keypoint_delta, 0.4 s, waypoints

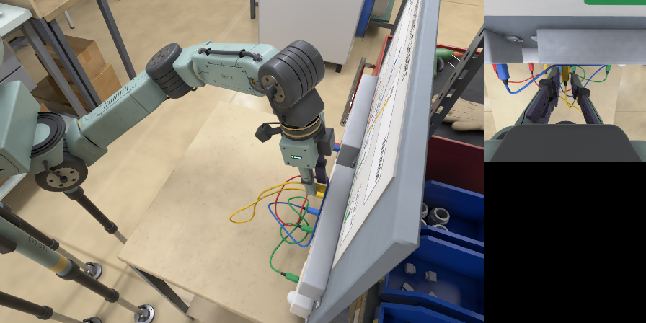R 115 505 316, 24 96 -10, -39 0 -92, 20. Base. Camera 716, -4 81 59, 100 4 0

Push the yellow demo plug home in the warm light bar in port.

R500500500493500482508500518 B500500500
